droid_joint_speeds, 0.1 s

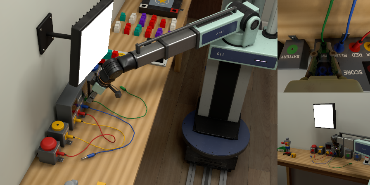R joints 44 86 152 132 -22 -66 52, 581 -627 832, 0 -48 -88, 100 0 0, 13. Torso joints 598. Base. Camera 1978 -108 2120, -75 -15 -64, -24 97 4

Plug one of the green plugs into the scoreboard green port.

[0.00, 0.00, 0.000, 0.001, -0.02, -0.01, 0.02, 0.73, 0.000, 0.000, 0.000, 0.00]
